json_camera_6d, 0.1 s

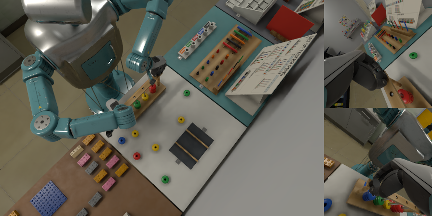R -208 22 917, -1 31 95, -60 -77 24, 22, tips 15 27 124, 22 64 126, 4 64 126. L -16 -181 983, -1 30 95, -69 69 -22, 23, tips 15 -25 124, 21 -64 126, 5 -63 125. Base. Camera 1882, 1 -31 -95
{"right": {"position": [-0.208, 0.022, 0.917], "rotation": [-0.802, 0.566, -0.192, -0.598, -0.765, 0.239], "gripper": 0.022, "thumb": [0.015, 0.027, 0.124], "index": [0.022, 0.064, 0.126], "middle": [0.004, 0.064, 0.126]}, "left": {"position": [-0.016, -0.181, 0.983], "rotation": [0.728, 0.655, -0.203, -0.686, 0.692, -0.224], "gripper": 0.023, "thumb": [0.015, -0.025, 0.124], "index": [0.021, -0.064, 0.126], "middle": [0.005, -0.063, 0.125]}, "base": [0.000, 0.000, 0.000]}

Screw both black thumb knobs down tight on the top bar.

{"right": {"position": [-0.208, 0.022, 0.917], "rotation": [-0.873, 0.462, -0.159, -0.488, -0.833, 0.262], "gripper": 0.006, "thumb": [0.015, 0.039, 0.122], "index": [0.020, 0.056, 0.124], "middle": [0.004, 0.063, 0.125]}, "left": {"position": [-0.016, -0.180, 0.983], "rotation": [0.632, 0.740, -0.231, -0.775, 0.601, -0.195], "gripper": 0.019, "thumb": [0.015, -0.028, 0.124], "index": [0.021, -0.060, 0.125], "middle": [0.004, -0.063, 0.125]}, "base": [0.000, 0.000, 0.000]}
